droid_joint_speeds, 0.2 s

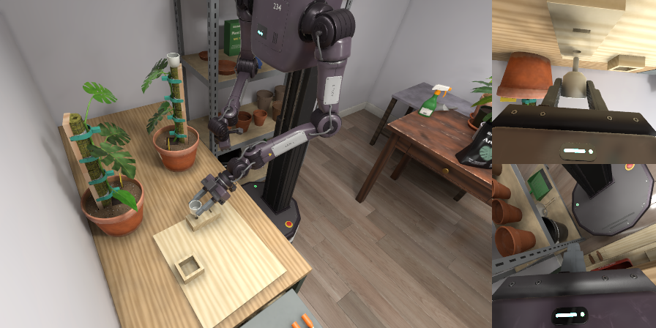R joints -7 3 -40 77 27 -100 40, 224 -88 815, -44 -23 -87, 36 84 -40, 0. L joints -6 15 -24 77 19 -11 22, 551 224 884, 87 6 -49, -7 100 0, 42. Torso joints 938. Base. Camera 780 789 1665, -45 -58 -68, -83 55 8

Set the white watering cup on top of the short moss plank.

[0.00, 0.00, 0.00, 0.00, 0.00, 0.00, 0.00, 1.00, -0.07, 0.25, 0.08, 0.56, -0.36, -0.47, 0.05, 0.64, -0.001, 0.000, 0.000, 0.00]
